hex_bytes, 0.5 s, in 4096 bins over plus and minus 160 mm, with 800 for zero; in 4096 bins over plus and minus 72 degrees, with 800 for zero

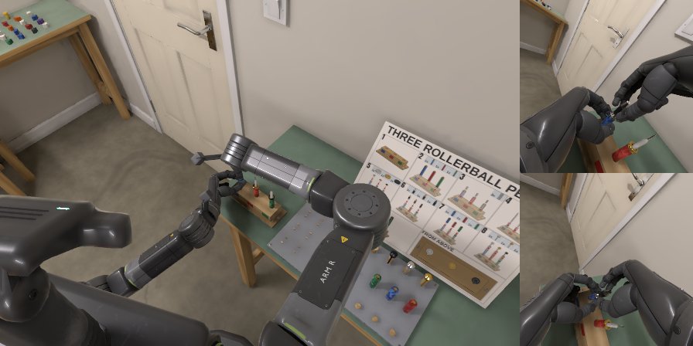R -96 767 600, 1 100 -1, -9 1 100, 19, tips 15 30 124, 24 63 125, 6 64 125, -10 40 66, -21 39 59. L -99 809 599, 79 31 52, 55 0 -83, 10, tips 15 -33 123, 23 -57 125, 6 -59 125, -10 -43 56, -22 -42 51. Base. Camera 868, -4 79 61, 100 5 0

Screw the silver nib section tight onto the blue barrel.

7FF80D7FC7FE8004C2CE5800800800800800800800800800800800800800800800800802805800800800FFF800800800800800800800800800800800800800800800800800800
